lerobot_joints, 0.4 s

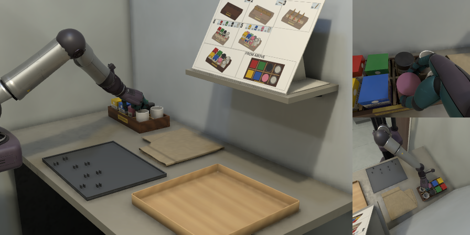R joints 16 57 46 84 -105 31 128, 726 168 77, 26 46 -85, 87 -50 0, 50, tips 15 13 125, 23 78 126, 7 78 126, -10 43 56, -22 42 51. Torso joints 629. Base. Camera -342 -1607 717, 56 77 -32, 81 -59 -2
{"j1.pos": 15.5, "j2.pos": 57.4, "j3.pos": 45.7, "j4.pos": 84.4, "j5.pos": -104.9, "j6.pos": 30.8, "j7.pos": 128.3, "grip.pos": 52, "thumb_x.pos": 15.0, "thumb_y.pos": 13.3, "thumb_z.pos": 124.6, "index_x.pos": 23.5, "index_y.pos": 77.6, "index_z.pos": 125.6, "middle_x.pos": 6.6, "middle_y.pos": 78.4, "middle_z.pos": 125.7, "ring_x.pos": -10.0, "ring_y.pos": 43.1, "ring_z.pos": 55.7, "little_x.pos": -21.7, "little_y.pos": 41.7, "little_z.pos": 50.6, "t1.pos": 629.2, "forward.pos": 0.0, "left.pos": 0.0, "turn_left.pos": 0.0}

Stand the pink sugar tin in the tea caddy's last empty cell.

{"j1.pos": 15.5, "j2.pos": 57.5, "j3.pos": 45.7, "j4.pos": 84.4, "j5.pos": -105.0, "j6.pos": 30.8, "j7.pos": 128.4, "grip.pos": 63, "thumb_x.pos": 14.8, "thumb_y.pos": 7.8, "thumb_z.pos": 124.6, "index_x.pos": 23.5, "index_y.pos": 82.6, "index_z.pos": 125.6, "middle_x.pos": 6.6, "middle_y.pos": 83.8, "middle_z.pos": 125.7, "ring_x.pos": -10.3, "ring_y.pos": 42.5, "ring_z.pos": 56.0, "little_x.pos": -21.3, "little_y.pos": 41.7, "little_z.pos": 50.5, "t1.pos": 629.1, "forward.pos": -0.1, "left.pos": -0.2, "turn_left.pos": 0.0}
